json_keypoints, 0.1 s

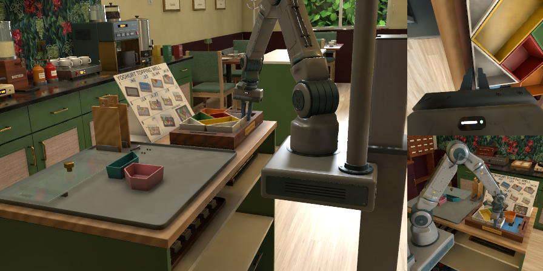R 383 -322 69, 10 1 -99, 99 1 10, 13. Base. Camera -136 1302 493, 38 -88 -28, -92 -39 -4
{"arm": {"points": [370.5, -323.0, 188.4, 366.2, -321.9, 67.3, 398.9, -321.4, 70.7]}, "base": [0.0, 0.0, 0.000]}

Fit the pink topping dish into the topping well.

{"arm": {"points": [370.5, -323.0, 205.3, 366.2, -322.0, 84.2, 398.9, -321.5, 87.6]}}
